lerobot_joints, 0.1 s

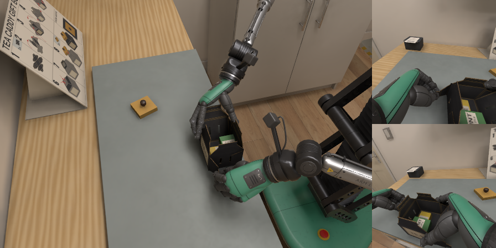R joints 46 46 -70 100 36 -25 83, 512 -32 77, 3 71 -71, 100 -3 1, 94, tips 16 -7 125, 21 105 124, 4 99 126, -12 98 123, -28 105 102. L joints 20 31 -36 102 15 -48 80, 542 88 61, 24 -59 -77, -93 -38 0, 0, tips 15 -43 124, 21 -54 125, 4 -50 125, -12 -48 122, -28 -51 109. Torso joints 314. Base. Camera 712 455 742, -14 -62 -77, -97 25 -2
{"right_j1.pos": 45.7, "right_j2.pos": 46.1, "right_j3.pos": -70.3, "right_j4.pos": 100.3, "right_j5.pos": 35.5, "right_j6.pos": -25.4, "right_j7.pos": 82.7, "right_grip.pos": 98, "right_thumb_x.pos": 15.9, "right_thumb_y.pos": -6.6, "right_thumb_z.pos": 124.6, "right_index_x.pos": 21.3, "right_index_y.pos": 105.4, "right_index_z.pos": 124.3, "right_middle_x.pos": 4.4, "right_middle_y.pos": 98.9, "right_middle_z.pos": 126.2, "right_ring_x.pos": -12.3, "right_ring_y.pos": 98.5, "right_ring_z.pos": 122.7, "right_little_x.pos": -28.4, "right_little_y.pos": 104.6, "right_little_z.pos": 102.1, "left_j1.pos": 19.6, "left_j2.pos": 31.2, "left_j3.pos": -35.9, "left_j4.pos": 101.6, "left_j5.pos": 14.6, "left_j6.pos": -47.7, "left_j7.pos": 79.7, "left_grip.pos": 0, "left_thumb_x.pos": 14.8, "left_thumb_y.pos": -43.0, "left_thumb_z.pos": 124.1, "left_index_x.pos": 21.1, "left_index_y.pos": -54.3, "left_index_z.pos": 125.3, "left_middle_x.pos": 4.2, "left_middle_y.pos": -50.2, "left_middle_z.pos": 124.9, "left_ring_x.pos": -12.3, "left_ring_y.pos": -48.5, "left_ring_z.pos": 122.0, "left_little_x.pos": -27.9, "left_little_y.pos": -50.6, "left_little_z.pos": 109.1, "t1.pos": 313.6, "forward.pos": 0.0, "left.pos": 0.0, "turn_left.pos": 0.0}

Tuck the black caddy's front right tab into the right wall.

{"right_j1.pos": 45.8, "right_j2.pos": 45.8, "right_j3.pos": -70.7, "right_j4.pos": 99.6, "right_j5.pos": 36.1, "right_j6.pos": -25.3, "right_j7.pos": 82.4, "right_grip.pos": 81, "right_thumb_x.pos": 15.8, "right_thumb_y.pos": 5.9, "right_thumb_z.pos": 126.9, "right_index_x.pos": 19.9, "right_index_y.pos": 95.8, "right_index_z.pos": 127.2, "right_middle_x.pos": 4.4, "right_middle_y.pos": 95.9, "right_middle_z.pos": 126.2, "right_ring_x.pos": -12.3, "right_ring_y.pos": 97.5, "right_ring_z.pos": 122.6, "right_little_x.pos": -28.6, "right_little_y.pos": 105.5, "right_little_z.pos": 101.6, "left_j1.pos": 20.6, "left_j2.pos": 28.6, "left_j3.pos": -35.3, "left_j4.pos": 99.3, "left_j5.pos": 11.8, "left_j6.pos": -48.9, "left_j7.pos": 81.5, "left_grip.pos": 0, "left_thumb_x.pos": 16.7, "left_thumb_y.pos": -59.4, "left_thumb_z.pos": 116.8, "left_index_x.pos": 20.1, "left_index_y.pos": -45.7, "left_index_z.pos": 121.9, "left_middle_x.pos": 4.3, "left_middle_y.pos": -45.6, "left_middle_z.pos": 122.5, "left_ring_x.pos": -12.2, "left_ring_y.pos": -47.3, "left_ring_z.pos": 121.8, "left_little_x.pos": -27.7, "left_little_y.pos": -49.8, "left_little_z.pos": 109.0, "t1.pos": 313.5, "forward.pos": 0.0, "left.pos": 0.0, "turn_left.pos": 0.0}
